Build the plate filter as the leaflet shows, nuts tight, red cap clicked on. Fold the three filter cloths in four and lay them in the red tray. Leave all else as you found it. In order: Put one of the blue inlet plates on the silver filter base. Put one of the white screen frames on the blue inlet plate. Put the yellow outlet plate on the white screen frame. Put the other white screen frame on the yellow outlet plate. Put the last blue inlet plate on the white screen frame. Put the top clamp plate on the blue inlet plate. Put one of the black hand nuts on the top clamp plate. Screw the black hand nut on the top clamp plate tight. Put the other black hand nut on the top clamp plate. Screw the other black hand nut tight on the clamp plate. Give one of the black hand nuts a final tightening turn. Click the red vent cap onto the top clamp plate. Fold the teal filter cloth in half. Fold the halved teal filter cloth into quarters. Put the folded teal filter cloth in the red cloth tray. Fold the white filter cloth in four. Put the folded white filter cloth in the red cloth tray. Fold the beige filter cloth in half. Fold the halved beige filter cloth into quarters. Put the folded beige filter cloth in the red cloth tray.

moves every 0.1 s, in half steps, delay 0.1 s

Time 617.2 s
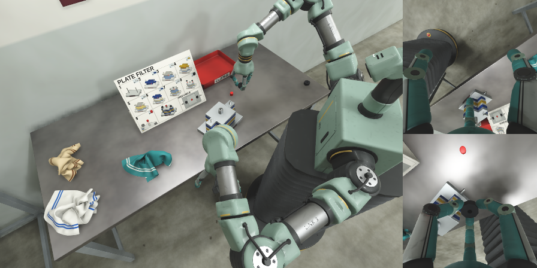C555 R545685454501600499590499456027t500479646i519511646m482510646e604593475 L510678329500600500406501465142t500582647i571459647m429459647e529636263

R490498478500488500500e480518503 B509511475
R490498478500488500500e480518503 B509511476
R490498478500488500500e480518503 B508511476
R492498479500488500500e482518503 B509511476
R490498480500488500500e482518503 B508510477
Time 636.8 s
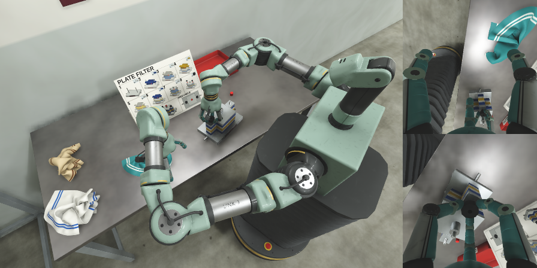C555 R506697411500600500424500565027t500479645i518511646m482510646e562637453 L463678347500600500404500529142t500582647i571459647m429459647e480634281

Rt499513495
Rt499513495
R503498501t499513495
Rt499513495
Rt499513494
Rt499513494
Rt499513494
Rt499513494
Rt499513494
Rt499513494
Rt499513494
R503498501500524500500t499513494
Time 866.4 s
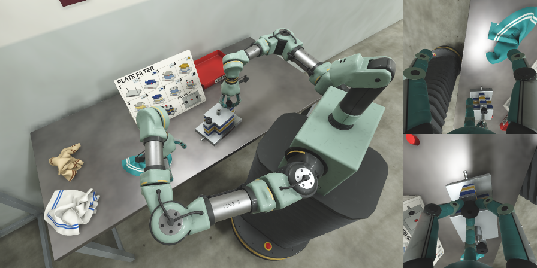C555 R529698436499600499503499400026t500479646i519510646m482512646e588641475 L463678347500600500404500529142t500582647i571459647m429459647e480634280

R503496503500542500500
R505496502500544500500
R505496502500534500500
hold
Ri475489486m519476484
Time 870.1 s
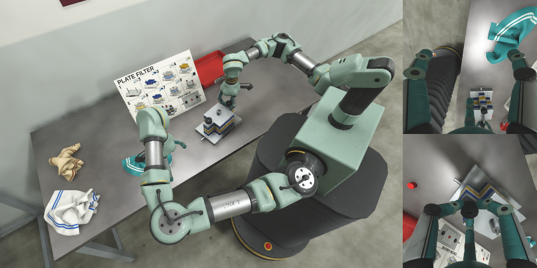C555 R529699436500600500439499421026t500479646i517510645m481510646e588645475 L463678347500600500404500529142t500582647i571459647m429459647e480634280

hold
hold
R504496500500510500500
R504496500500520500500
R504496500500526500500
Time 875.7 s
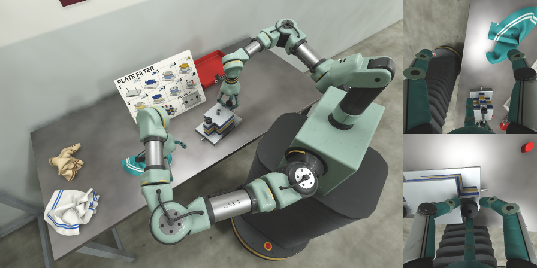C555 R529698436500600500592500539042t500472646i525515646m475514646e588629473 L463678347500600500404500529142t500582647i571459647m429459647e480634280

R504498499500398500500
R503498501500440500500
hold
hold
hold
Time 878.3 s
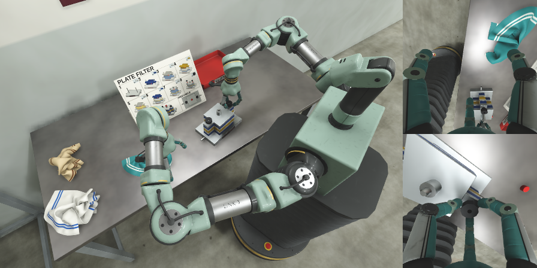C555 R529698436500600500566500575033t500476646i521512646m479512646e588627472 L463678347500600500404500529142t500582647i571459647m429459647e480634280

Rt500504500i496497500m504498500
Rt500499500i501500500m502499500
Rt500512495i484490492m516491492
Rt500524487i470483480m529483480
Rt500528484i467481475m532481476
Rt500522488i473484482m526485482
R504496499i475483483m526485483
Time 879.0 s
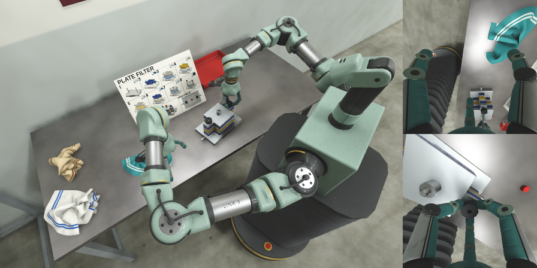C555 R529698436500600500566500575026t500479646i517512646m482510646e588627472 L463678347500600500404500529142t500582647i571459647m429459647e480634280

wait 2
R504496499500508500500t500525486i472481479m529483479
R504496499500516500500t500527484i469479475m532481475
R504496499500522500500t500530482i466477472m535479472
R504496499500526500500t500525486i471481478m529481478
R502496499500526500500t500521489i474484483m524483483
R502496499500528500500t500524487i470483479m526481480
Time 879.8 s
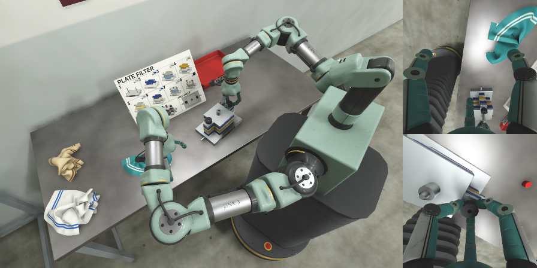C555 R529698436500600500574500567026t500479646i519510646m484512645e588627472 L463678347500600500404500529142t500582647i571459647m429459647e480634280

R503496501500528500500t500527484i466482475m528478476
R503496501500528500500t500530482i463481471m531475473
R501496502500530500500i462481471m530475473
R501496502500528500500i461483471m528474474
R501496502501524502500m527473474
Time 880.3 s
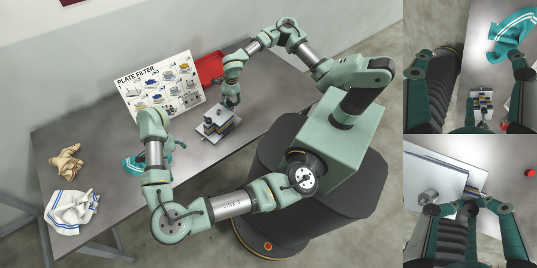C555 R529698436501600500585499553025t500479645i521507646m487514645e588628473 L463678347500600500404500529142t500582647i571459647m429459647e480634280

R501496502501518502500
R501496502500516500500i460485471m526471474
R501494502500514500500
R501494502500512500500i459486471m525470474
R501496502500512500500
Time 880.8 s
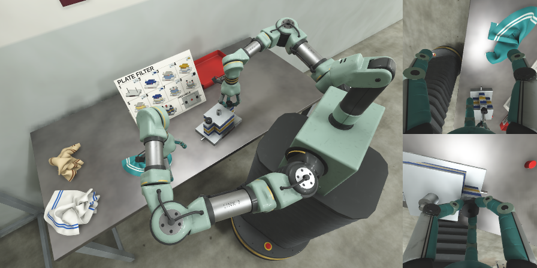C555 R529698436500600500590500544025t500479645i521507646m487514645e588629473 L463678347500600500404500529142t500582647i571459647m429459647e480634281

R501496502500512500500t501530482i459487470m524469473
R501496502500512500500
R501496502500512500500t501530482m524468473
R501494502500512500500
R501494502500512500500t501530482i459488471m524467473
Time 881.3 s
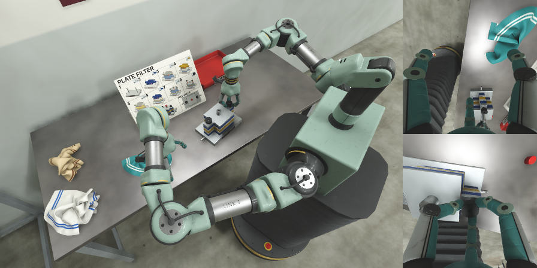C555 R529698436500600500592500538025t500479645i520508646m487513645e588629473 L463678347500600500404500529142t500582647i571459647m429459647e480634280

R501496502500512500500
R501496502500512500500
R501496502500514500500t501530482i459488471m524466473
R501496502500514500500t501530482i459489471
R501496502500512500500t501530482m523465472
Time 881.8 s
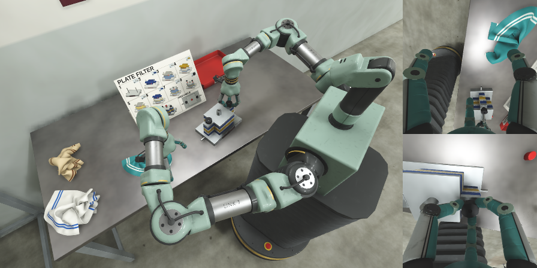C555 R529698436501600500595499532025t500479646i520508646m486513645e588629473 L463678347500600500404500529142t500582647i571459647m429459647e480634280

R501496502501512502500t501530482i459489471
R501496502501512502500t502530482
R501496502501512502500t502530482m524465472
R501496502500512500500t502530482i461487472
R501496502500514500500t502530482
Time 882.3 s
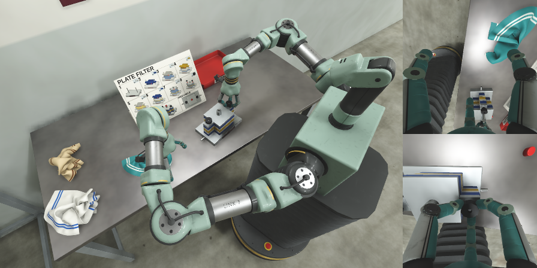C555 R529698436500600500596500527025t500479646i518510645m485512645e588629473 L463678347500600500404500529142t500582647i571459647m429459647e480634280

R501496502500514500500t502530482i461487472m524465472
R501496502500514500500t502530481m524465471
R500496500500514500500t502530482
R500496500500518500500t502530481i465485473
R500496500501522502500t502531482i465485474
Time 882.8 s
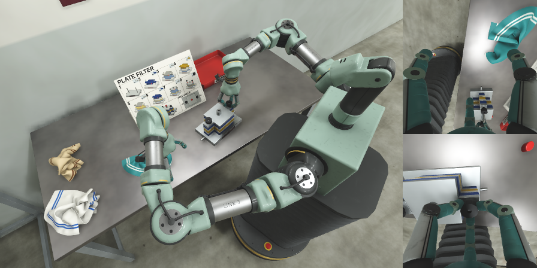C555 R529698436501600500598499521025t500479646i515512645m483511646e588630473 L463678347500600500404500529142t500582647i571459647m429459647e480634280

R500496500501528502500t502531482
R500496500501530502500t502531481i465484474
R502498499500496500500t502531481i466484474
Rt502531481
Rt502531481
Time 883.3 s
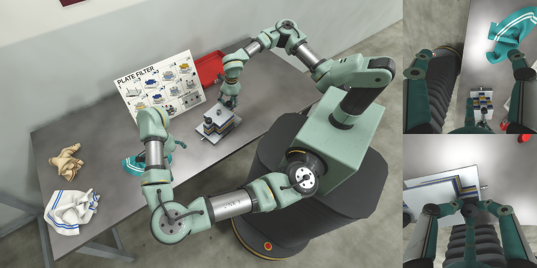C555 R529698436500600500599500511025t500479646i515513645m483510646e588630473 L463678347500600500404500529142t500582647i571459647m429459647e480634280

Rt502531481i467483475m526468471
Rt502531481i469482475
Rt501531482i469482476m527469472
Rt501531481
Rt501531481i470481476
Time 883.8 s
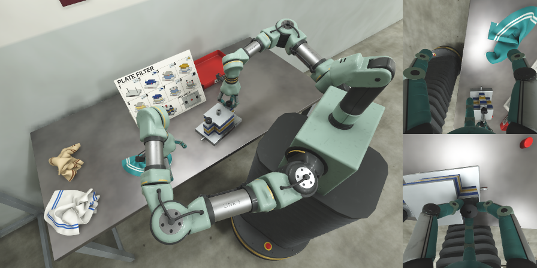C555 R529698436500600500599500516025t500479646i513513645m481509646e588630473 L463678347500600500404500529142t500582647i571459647m429459647e480634280

Rt501531481
Rt501531481
hold
Rt501531481i471480476m528470472
hold
Rt501531481i472479477
hold
hold
Rt501531481i472479477m528471473
hold
Rt501531481i473478477m528472473
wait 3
Rt501531481i474477478
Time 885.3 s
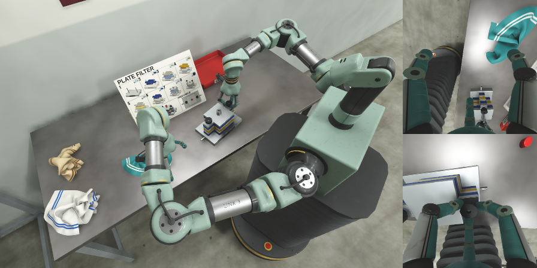C555 R529698436500600500599500515025t500478646i514512645m481508646e588630473 L463678347500600500404500529142t500582647i571459647m429459647e480634280

hold
hold
R502498499i474476478m528473474
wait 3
Rt500526486i477482483m526479480
Rt500511495i492492495m510491494
Rt500499500i501500500m499500500
Rt500498500i502501500m498500500
Rt500497500i502501500m497501500
Rt500496500i503501500m497501500
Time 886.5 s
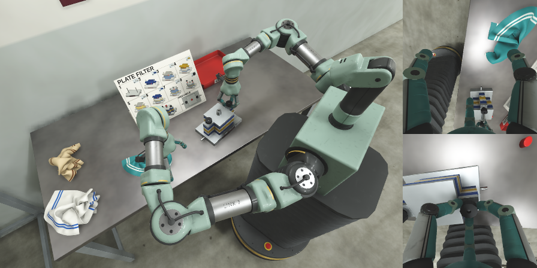C555 R529698436500600500599500515031t500475646i516514645m479510646e588630473 L463678347500600500404500529142t500582647i571459647m429459647e480634280

Rt500490500i512504500m490506500
Rt500493500i515504500m492506500
Ri510503501
Rt500499500i504501501
R504496500
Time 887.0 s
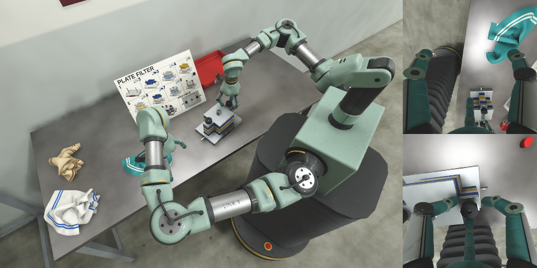C555 R529698436500600500599500515052t500467646i529518646m471516646e588630473 L463678347500600500404500529142t500582647i571459647m429459647e480634280

R504486499500498500500
R502472499500494500500
R501456497500488500500
R499446498500484500500
R499448496500476500500
R496454495501468502500
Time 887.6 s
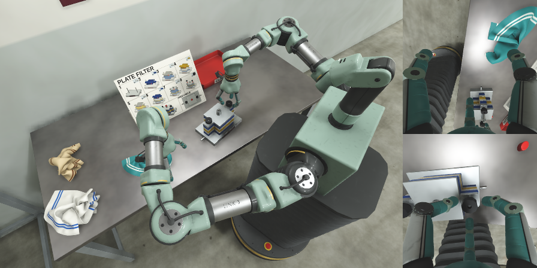C555 R529693436501600500598499520052t500467646i529517646m470516646e588626473 L463678347500600500404500529142t500582647i571459647m429459647e480634280

R492464490500462500500
R488470485500460500500
R484476480500458500500
R481480477500458500500
R480486476500458500500
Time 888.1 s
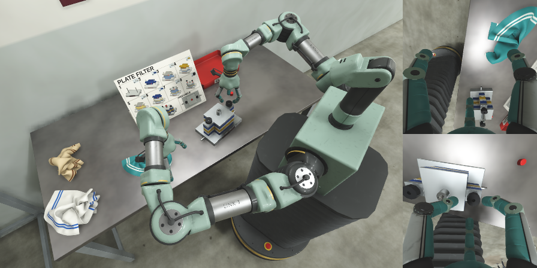C555 R527686434500600500591499542052t500467646i529517646m470516646e587621470 L463678347500600500404500529142t500582647i571459647m429459647e480634280

R480490476500458500500
R481494477498458501500
R481496477498458501500
R481498477498456501500
R480498476500456500500
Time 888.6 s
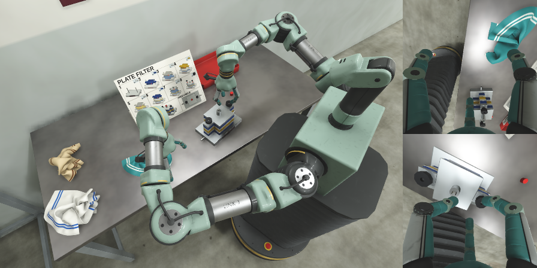C555 R522685429500600500575500566052t500467646i529517646m470516646e582619466 L463678347500600500404500529142t500582647i571459647m429459647e480634280

R478498476501456502500
R477496474501458502500
R477496474501458502500
R479498474500458500500
R479498474500458500500
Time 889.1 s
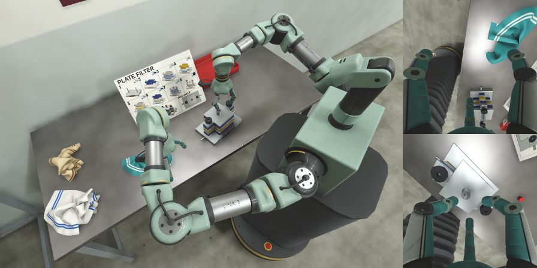C555 R517685424500600500550500587052t500467646i529517646m470516646e576618461 L463678347500600500404500529142t500582647i571459647m429459647e480634280

R479498474500458500500
R477498474500458500500
R477498474500458500500
R479498474500458500500
R480496476500456500500
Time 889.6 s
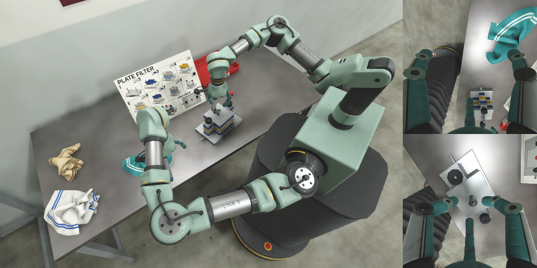C555 R512685419500600500523500597052t500467646i529517646m470516646e571618455 L463678347500600500404500529142t500582647i571459647m429459647e480634281

R480496476500456500500
R481496477498458501500
R483498479498458501500
R483500479499458503500
R484504480501458502500
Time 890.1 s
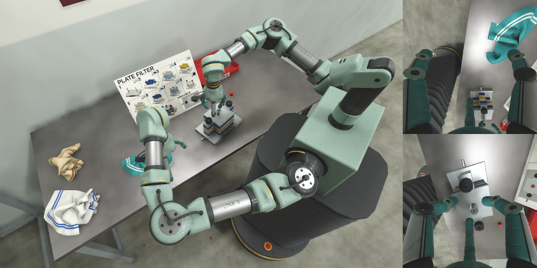C555 R508685415501600500498500600052t500467646i529517646m470516646e568618452 L463678347500600500404500529142t500582647i571459647m429459647e480634281

R484510480501458502500
R485514482500458500500
R487518483500458500500
R490518485500460500500
R491518488500466500500
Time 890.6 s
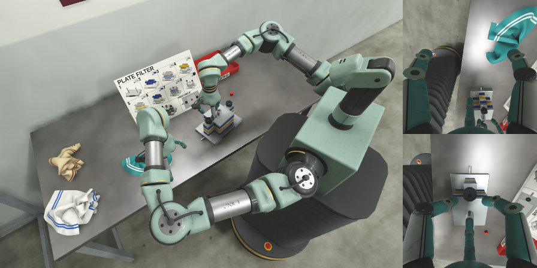C555 R504687411500600500467500594052t500467646i529517646m470516646e563619447 L463678347500600500404500529142t500582647i571459647m429459647e480634281

R492514490500472500500
R495510493500480500500
R498506494500486500500
hold
hold
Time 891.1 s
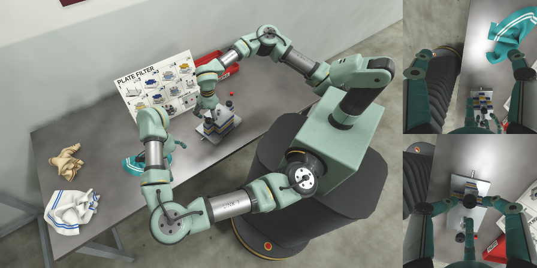C555 R502690409501600500452500588052t500467646i529517646m470516646e562621446 L463678347500600500404500529142t500582647i571459647m429459647e480634281

hold
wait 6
R504512500t500501500i500499500m501500500
R505528502501502502500t500507498i490493497m510495497
R507544502t500502500i498498500m502499500
R508546503t500507498i490494497m510495497
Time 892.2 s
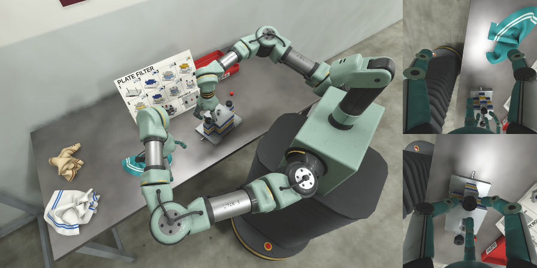C555 R502694409500600500451500587041t500471645i524514645m476514645e561623446 L463678347500600500404500529142t500582647i571459647m429459647e480634281

R507534502t500518494i479488490m521488491
R505518502t500502500i496498499m504498500
Rt500494503i507505503m493504503
Rt500491504i509506504m491506504
Rt500494502i508506503m492505503
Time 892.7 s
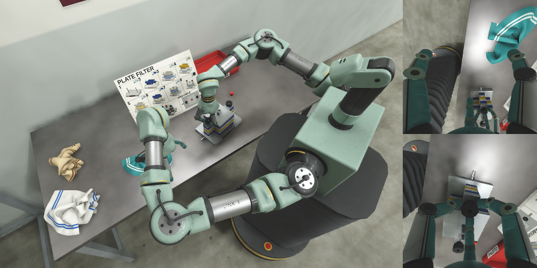C555 R503698409500600500452500588040t500471646i524514646m476514646e561626447 L463678347500600500404500529142t500582647i571459647m429459647e480634281

Rt500498500i503502501m497502501
Rt500503500i498499500m502499500
Rt500506500i495497500m505497500
Ri495497500m505497500
Rt500506500i495497500m505497500
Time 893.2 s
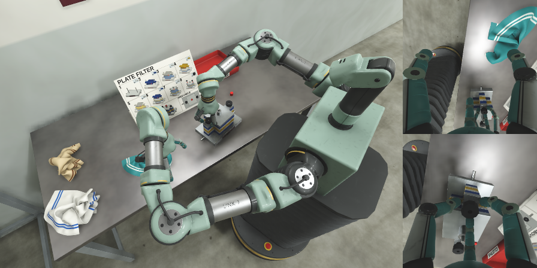C555 R503698409500600500452500588040t500473647i525514647m476514647e561626447 L463678347500600500404500529142t500582647i571459647m429459647e480634281

Rt500506500i495497500m505497500
Rt500506500i495497500m505497500
Rt500501499i494497499m505497499
Rt500504498i496498498
Rt500516492i481489489m519489489
Rt500528485i468481477m532482477
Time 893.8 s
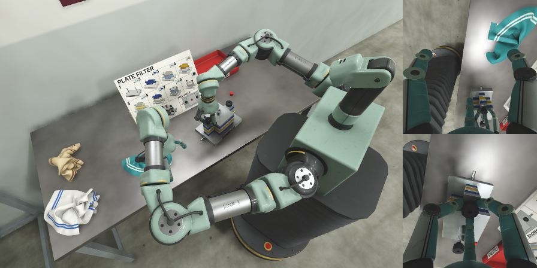C555 R503698409500600500452500588029t500477647i520512647m481511647e561626447 L463678347500600500404500529142t500582647i571459647m429459647e480634281

Rt500533480i462478469m538478469
Rt500529483i466481474m534480474
Rt500526486i469483479m530482478
Rt500523488i472485482m528483481
Rt500525486i469483479m530482478
Rt500528484i466481475m534480474
Rt500531481i463480471m537478470
Rm537478469
hold
Rt500531481
R503496501498512501500
R503496501498530501500
R503496501500546500500
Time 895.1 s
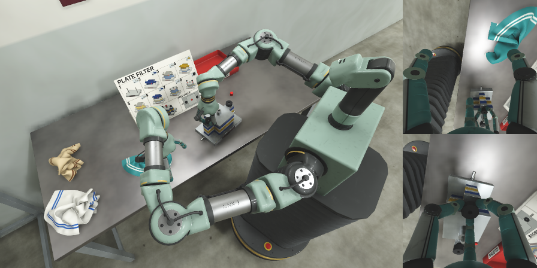C555 R503699409500600500456500590025t500480646i519509646m483511646e561626447 L463678347500600500404500529142t500582647i571459647m429459647e480634281

R503496501501554502500
R503496501501558502500i461483470m535476470
R502496499501558502500
R503496501500560500500
R503496501500560500500
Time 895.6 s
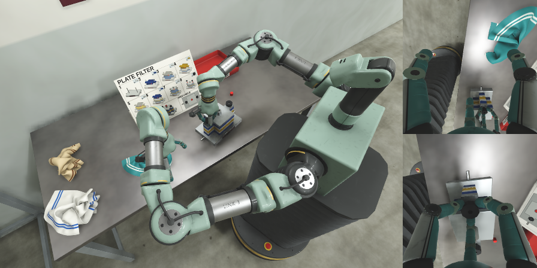C555 R503699409500600500491500600025t500480646i520508646m484512646e561627448 L463678347500600500404500529142t500582647i571459647m429459647e480634281

R503496501500560500500i460484470m534475470
R503496501501558502500
R503496501501558502500i459485470m533474470
R503496501501558502500e496516501
R503496501500560500500
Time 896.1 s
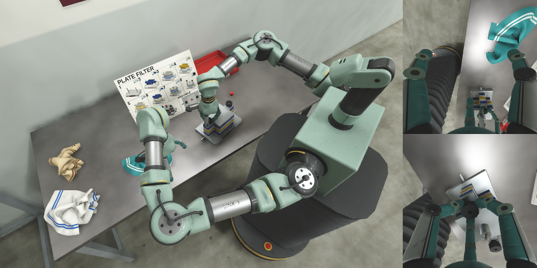C555 R503699409499600500526500596025t500480646i520509646m483511646e561627448 L463678347500600500404500529142t500582647i571459647m429459647e480634281

R503496501500560500500
R503494501500560500500
R503496501501558502500
R504496500501550502500
R504496500501540502500i459486470m534474469
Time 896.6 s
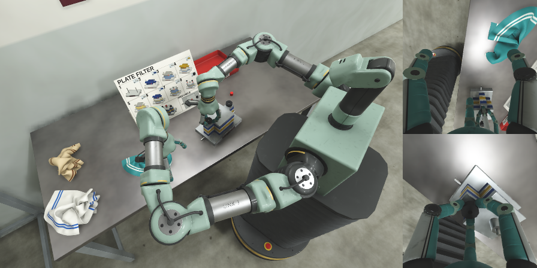C555 R502699409500600500561500579025t500480646i519509646m483511646e561630448 L463678347500600500404500529142t500582647i571459647m429459647e480634281

R504496500500530500500
R503496501500524500500
R503496501500520500500
R504496500500520500500
R504496500500520500500
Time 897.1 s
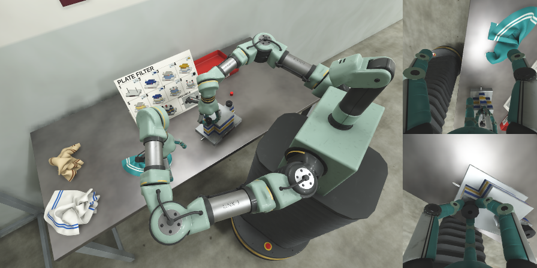C555 R502699409500600501576500565025t500480646i519509646m483511646e561630449 L463678347500600500404500529142t500582647i571459647m429459647e480634281

R504496500500520500500i459486470m533473469
R504496500500520500500
R504494500500520500500
R504494500501522502500
R504496500501522502500i458487470m533473469
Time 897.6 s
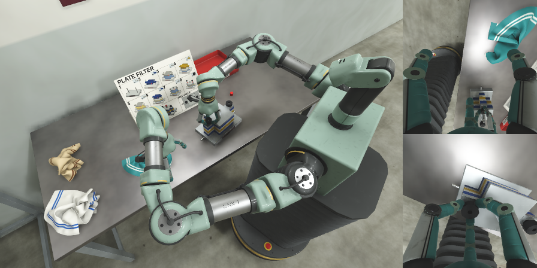C555 R502699409500600500583500555025t500480646i519509646m483511646e561631449 L463678347500600500404500529142t500582647i571459647m429459647e480634281

R504496500501522502500
R504496500500522500500
R504494500500522500500
R504496500500520500500
R504496500500520500500
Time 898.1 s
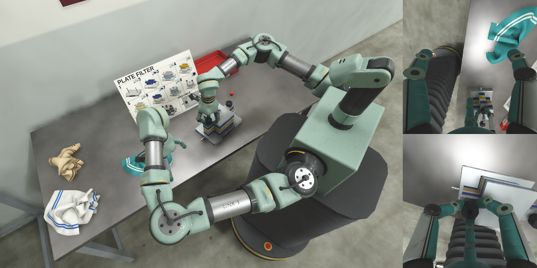C555 R502699409500600501590500543025t500480646i519509646m483511646e561631449 L463678347500600500404500529142t500582647i571459647m429459647e480634281

R504496500500520500500
R504494500500522500500
R504496500500522500500i458488470m533472469
R504496500500522500500
R504496500500522500500
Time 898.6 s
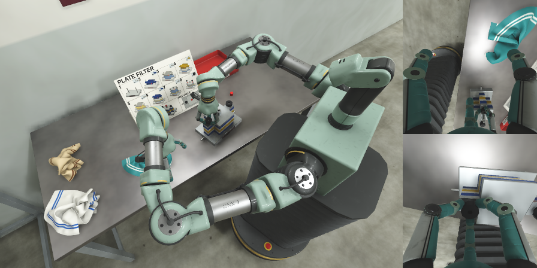C555 R502699409500600501595500531025t500480646i519509646m483510646e561631449 L463678347500600500404500529142t500582647i571459647m429459647e480634281

R504496500500522500500
R504496500500522500500
R504496500501522502500
R504496500501520502500
R504496500501520502500
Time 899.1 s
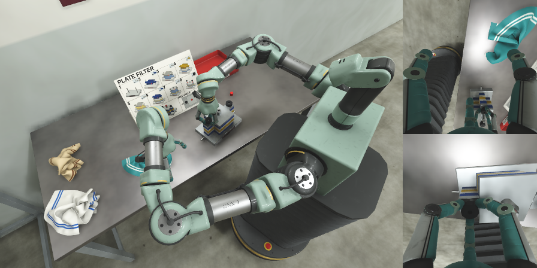C555 R502699409500600501598500520025t500480646i519509646m483510646e561632449 L463678347500600500404500529142t500582647i571459647m429459647e480634281

R504496500500522500500
R504496500500522500500t501531481i458489470
R504496500500522500500
R504496500500522500500
R504496500500522500500
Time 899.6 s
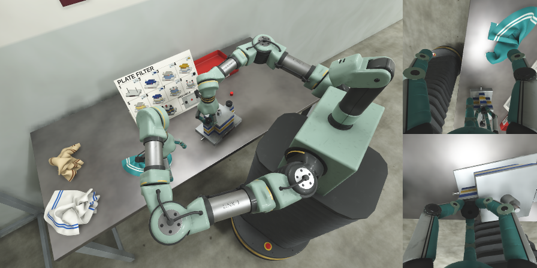C555 R502699409500600501600500506025t500480646i519509646m483511646e561632449 L463678347500600500404500529142t500582647i571459647m429459647e480634281

R504496500500522500500t501531481i458490470m533471468
R504498500500498500500
hold
hold
hold
